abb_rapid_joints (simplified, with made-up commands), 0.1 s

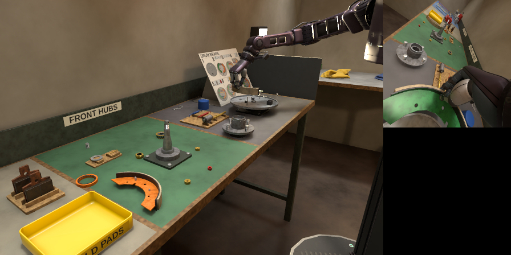R joints 50 67 -60 94 83 -49 -15, 506 -295 149, -2 -3 -100, 81 58 -3, 0, tips 13 31 104, 21 42 106, 5 44 105, -9 36 47, -18 35 43. Torso joints 790. Base. Camera 593 906 412, 10 -93 -36, -99 -10 0
MoveAbsJ [50.1,66.6,-60.2,94.1,82.6,-49.3,-15.1], v10, fine, tool0;
g_MoveTo 0.0;
Set_thumb [12.7,31.0,104.3];
Set_index [20.9,42.4,105.6];
Set_middle [5.1,44.2,104.6];
Set_ring [-8.6,35.7,47.0];
Set_little [-18.4,35.3,42.8];
Set_torso [789.7];
Set_base [0.0,0.0,0.0];

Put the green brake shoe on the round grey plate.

MoveAbsJ [46.8,70.5,-58.8,92.7,97.1,-52.0,-40.3], v300, fine, tool0;
Set_thumb [22.6,74.0,73.2];
Set_index [12.4,20.5,92.7];
Set_middle [3.8,25.0,91.6];
Set_ring [-8.9,35.1,46.8];
Set_little [-18.0,35.3,42.6];
